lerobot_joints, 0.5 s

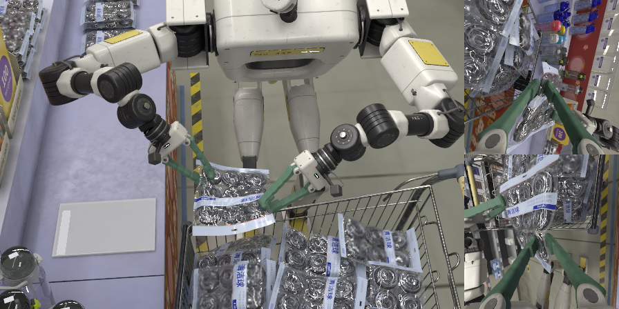R joints 123 65 -57 117 -73 21 151, 585 -253 357, 22 64 -74, 7 -76 -64, 14. L joints 116 19 -60 94 -55 -9 -17, 699 -105 358, 29 -81 -50, 3 -52 85, 13. Torso joints 206. Camera 1904 -237 1664, -73 3 -68, 6 100 -2
{"right_j1.pos": 122.5, "right_j2.pos": 64.6, "right_j3.pos": -56.5, "right_j4.pos": 117.0, "right_j5.pos": -72.9, "right_j6.pos": 20.8, "right_j7.pos": 151.4, "right_grip.pos": 11, "left_j1.pos": 116.0, "left_j2.pos": 18.8, "left_j3.pos": -60.0, "left_j4.pos": 93.7, "left_j5.pos": -55.1, "left_j6.pos": -9.4, "left_j7.pos": -17.3, "left_grip.pos": 10, "t1.pos": 205.8}

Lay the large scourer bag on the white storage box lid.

{"right_j1.pos": 120.8, "right_j2.pos": 84.0, "right_j3.pos": -56.4, "right_j4.pos": 123.7, "right_j5.pos": -71.7, "right_j6.pos": 30.2, "right_j7.pos": 142.7, "right_grip.pos": 10, "left_j1.pos": 110.5, "left_j2.pos": 10.0, "left_j3.pos": -62.5, "left_j4.pos": 100.3, "left_j5.pos": -47.9, "left_j6.pos": -21.5, "left_j7.pos": -13.8, "left_grip.pos": 10, "t1.pos": 206.2}
